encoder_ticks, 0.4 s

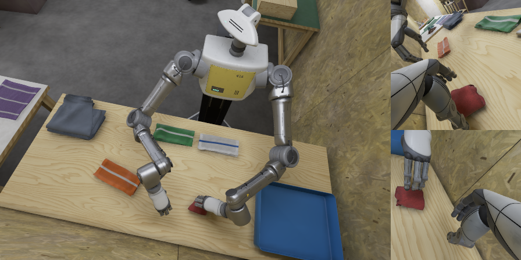R joints 43 39 -28 98 52 -77 9, 725 -214 183, 0 0 -100, 83 56 0, 35, tips 14 25 134, 25 77 135, 7 76 135, -11 76 131. L joints 65 26 -52 71 94 -73 -53, 696 8 128, 0 0 -100, 18 98 0, 104, tips 9 9 133, 25 -111 135, 7 -111 136, -12 -111 132. Torso joints 771. Base. Camera 772 -131 1150, -43 0 -90, -15 99 8
2538,2487,1731,3160,2635,1174,2147,35,14,25,134,25,77,135,7,76,135,-11,76,131,2783,2342,1456,2852,3113,1215,1440,104,9,9,133,25,-111,135,7,-111,136,-12,-111,132,771,0,0,2048

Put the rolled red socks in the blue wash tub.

2538,2487,1731,3160,2636,1174,2147,35,14,25,134,25,76,135,7,77,135,-11,76,131,2787,2320,1453,2817,3118,1207,1405,103,9,9,134,25,-113,135,7,-112,136,-12,-113,132,771,0,0,2048
